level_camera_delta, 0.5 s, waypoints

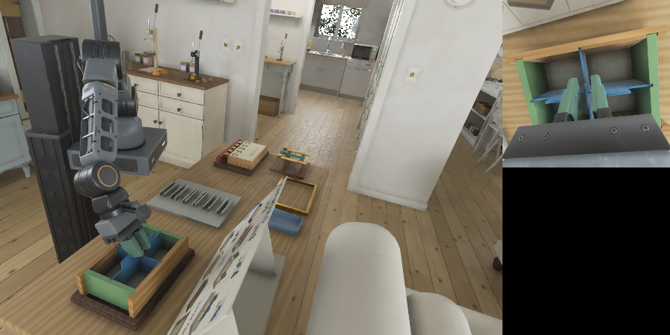R -211 518 527, 48 86 -17, -34 0 -94, 16. Base. Camera 615, 5 46 89, 99 -11 0

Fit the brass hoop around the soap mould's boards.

R510458515500496501500 B500500500
